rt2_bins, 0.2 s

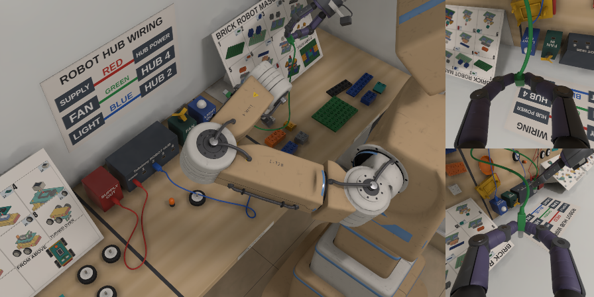R 420 -64 368, 38 66 -65, 16 65 75, 5, tips 0 -9 145, 0 13 146. L 455 128 262, 63 -33 -70, 13 94 -33, 8, tips 0 13 145, 0 -12 146. Base. Camera -92 805 1152, 40 -47 -78, -76 -65 -1

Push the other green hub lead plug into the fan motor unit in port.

0 124 143 131 135 131 123 255 128 128 128 128 128 128 136 144 108 142 128 129 255 128 128 128 128 128 128 128 128 128
